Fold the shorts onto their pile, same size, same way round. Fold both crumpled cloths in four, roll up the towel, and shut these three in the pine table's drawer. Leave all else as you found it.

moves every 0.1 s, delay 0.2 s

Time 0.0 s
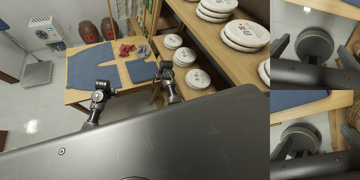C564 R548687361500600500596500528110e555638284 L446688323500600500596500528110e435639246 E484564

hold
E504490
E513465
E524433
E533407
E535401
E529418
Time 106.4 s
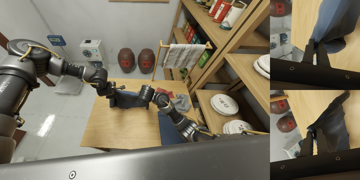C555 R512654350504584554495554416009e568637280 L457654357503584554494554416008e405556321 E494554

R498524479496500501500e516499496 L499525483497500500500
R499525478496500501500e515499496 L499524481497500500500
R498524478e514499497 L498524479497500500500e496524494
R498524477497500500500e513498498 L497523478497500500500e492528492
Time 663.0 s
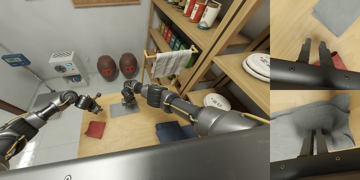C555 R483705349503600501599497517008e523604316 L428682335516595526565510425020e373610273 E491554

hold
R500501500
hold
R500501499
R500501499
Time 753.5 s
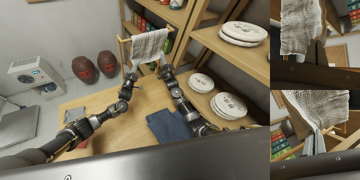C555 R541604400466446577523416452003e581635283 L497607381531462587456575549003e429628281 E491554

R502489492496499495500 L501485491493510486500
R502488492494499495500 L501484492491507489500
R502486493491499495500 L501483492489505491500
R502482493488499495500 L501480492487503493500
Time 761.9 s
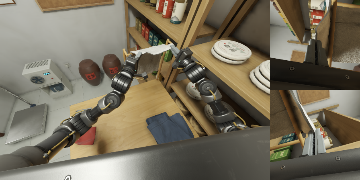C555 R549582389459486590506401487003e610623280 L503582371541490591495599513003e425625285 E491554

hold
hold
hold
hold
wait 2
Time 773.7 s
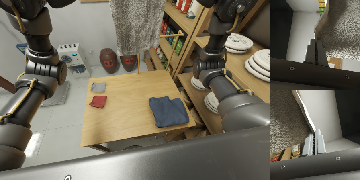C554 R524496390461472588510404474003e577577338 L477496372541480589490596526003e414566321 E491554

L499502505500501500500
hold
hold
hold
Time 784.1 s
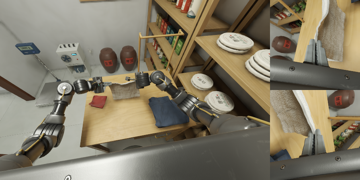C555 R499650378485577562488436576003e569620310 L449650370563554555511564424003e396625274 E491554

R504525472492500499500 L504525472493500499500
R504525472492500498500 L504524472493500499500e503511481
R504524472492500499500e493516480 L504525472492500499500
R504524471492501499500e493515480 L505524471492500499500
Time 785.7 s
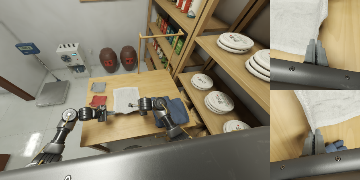C555 R506684332490595529485470594003e555643266 L456684325567567532514530406003e397637244 E491554

R505513465493500499500 L506513465493500499500
R505511469494500499500 L505510469494500499500
R503509473495500499500 L503508474495500499500
R503506481497500499500 L502506481
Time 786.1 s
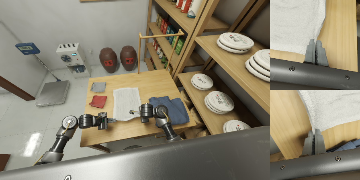C555 R508689319491597521485478596003e552644254 L458689311568569526515522404003e398639235 E491554

R502504487497500500500 L502504486497500500500
R501502493498500500500 L502501493
hold
hold
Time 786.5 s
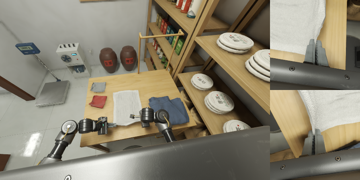C555 R509691312492598517485482597003e551645247 L459691304568570523515518403003e397639230 E491554

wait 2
L500500500
hold
R500500500500500501500
R500500500500500502500
R500500501501499504500 L500500501499500500500
R500500501502498506500
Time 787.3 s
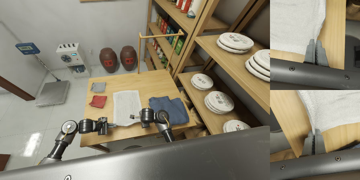C555 R509691312492598516485482597003e550645246 L459691304568570523515517403003e397639229 E491554

R501500502502498508500 L500500502498500500500
R501500502503498510500 L500500502497500500500
R500500502503498511500 L499499503497500500500
R500500502504497512500e538500502 L499500502497500500500
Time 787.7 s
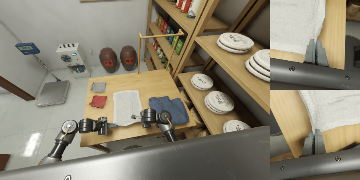C555 R509691312485597518485479597003e553645245 L459691304568570522515516402003e397639230 E491554

R500500502503497512500 L500500502497500500500e493497509
R501500502503497510500 L500500502e491496509
R500500501502498508500e520498497 L499499502498500500500e491496507
R500499501502499506500
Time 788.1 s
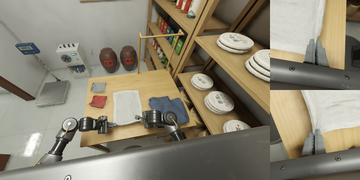C555 R509691313468592522485472595003e565645244 L459691305568571519515512402003e395638234 E491554

hold
hold
R500500500
hold
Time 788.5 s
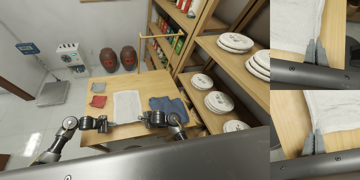C555 R509691314462590523486469594003e570644244 L459691306568571518515511402003e394637235 E491554

hold
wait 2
Re518498510
Re534495522
Re544492532
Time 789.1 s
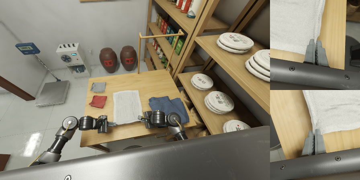C555 R509691314462590523486469594003e570644243 L459691306568571518515511402003e394637235 E491554

Re541489534
Re538487536
Re534485537 L500500500
Re531483539
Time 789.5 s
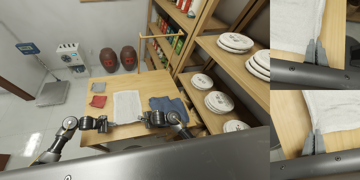C555 R509691314462590524486469594003e583642253 L459691306568571518515511402003e394637235 E491554

Re526481539
Re523480539
R500500500e519479539
Re516479539
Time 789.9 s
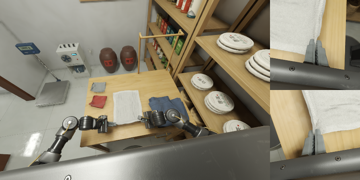C555 R509691314462590524486469594003e595636268 L459691306568571518515511402003e395637235 E491554

Re513477539
Re509477538
Re506476537
Re503476538
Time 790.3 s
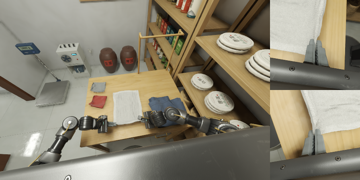C555 R509691314462589524486469594003e601625286 L459691306568571518515511402003e394637235 E491554

Re500475537
Re497475536
Re496479529
R500500499
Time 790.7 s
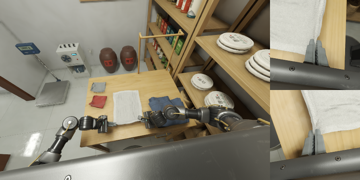C555 R509691314462589524486469594003e602618297 L459691306568571518515511402003e394637235 E491554

R500500499
hold
hold
hold
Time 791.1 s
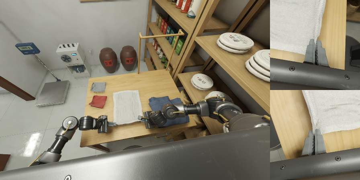C555 R509691313462589523486469594003e600613304 L459691306568571518515511402003e395637235 E491554

Le496498503
Le485493506
Le474487510
Le469483514
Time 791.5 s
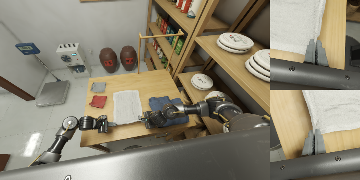C555 R509691314462589523486469594003e600613304 L459691306568571518515511402003e394637235 E491554

Le470482515
Le472481517
Le474480519
Le476479520
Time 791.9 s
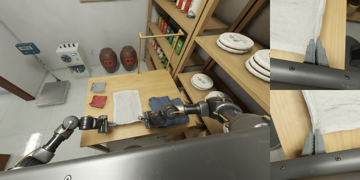C555 R509691313462589524486469594003e600613304 L459691306568571518515511402003e384632240 E491554

Le479480521
Le481480522
Le484480523
Le486479523
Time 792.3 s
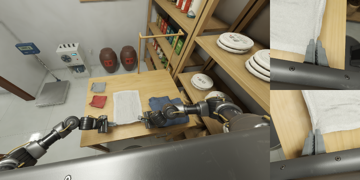C555 R509691314462589524486469594003e600613304 L459691306568571518515511402003e375624246 E491554

Le488479524
Le490480524
Le493484519
hold
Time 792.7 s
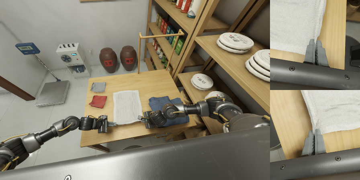C555 R509691314462589524486469594003e600613304 L459691306568571518515511402003e369616255 E491554

hold
hold
hold
hold
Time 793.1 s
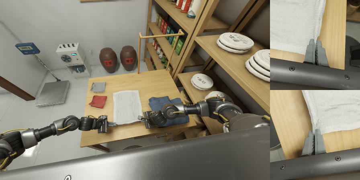C555 R509691313462589523486469594003e600613304 L459691306568571518515511402003e367612259 E491554

R501500499 L500500498 B501500500
R501500497 L501500496 B503500500
R501500494 L501500494 B506500500
R501500492 L501500493 B508500500
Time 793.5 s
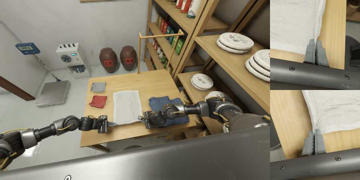C555 R509691313462589524486469594003e600613304 L459691306568571518515511402003e367612259 E491554

R501500490 L501500491 B509500500
R502500489 L502500488 B511500500
R502500487 L502500486 B513500500
R503500486 L502500485 B514500500
